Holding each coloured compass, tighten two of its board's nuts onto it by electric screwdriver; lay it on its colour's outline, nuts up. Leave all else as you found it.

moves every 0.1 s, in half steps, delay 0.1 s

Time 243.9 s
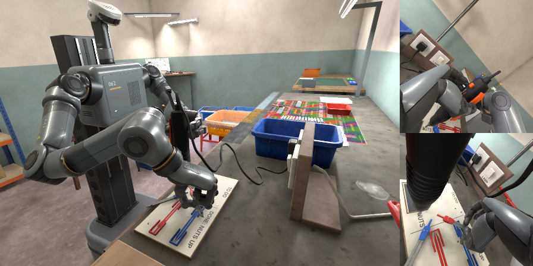C522 R493582343498600499599502511000t518534608i524553610m506545563r487539558e393564369 L485544372470504405405502530041t517483624i526426625m506426625r487462559e475577506

hold
hold
L498500500
L498504500
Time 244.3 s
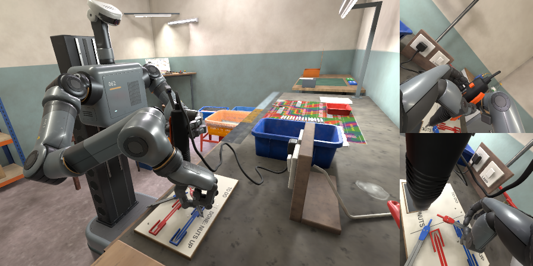C522 R493582343498600499599502511000t518534608i524553610m506545563r487539558e393564369 L485544372470504405405502530041t517483624i526426625m506426625r487462559e475577506

L498506502
L500508502
L500506502
L500504500
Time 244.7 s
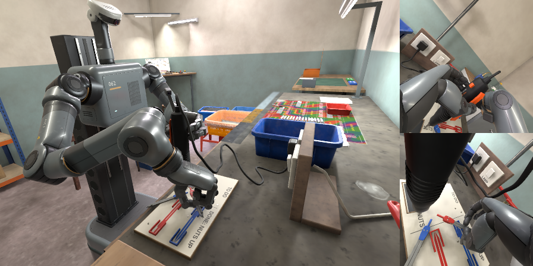C522 R493582343498600499599502511000t518534608i524553610m506545563r487539558e393564369 L485546372470504405405502530041t517483624i526426625m506426625r487462559e474578507

L498502500
L498502502
L498502502
hold
